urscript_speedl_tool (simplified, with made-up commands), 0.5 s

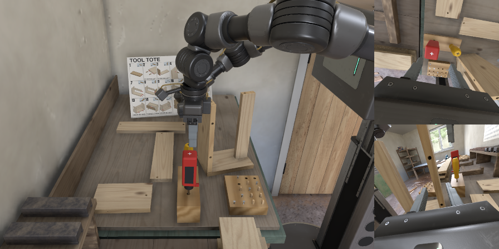R 49 564 988, 27 1 -96, -96 0 -27, 46. L 21 444 694, 1 100 1, 7 -1 100, 64. Base. Camera 741, 0 51 86, 100 -1 0

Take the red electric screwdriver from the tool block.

right: speedl(in_tool([0.000, 0.000, 0.000, 0.00, 0.00, 0.00]), a=5)
right: rq_move(149)
left: speedl(in_tool([0.016, -0.022, 0.038, -0.01, 0.01, -0.11]), a=5)
left: rq_move(106)
set_base([0.000, 0.000, 0.000])
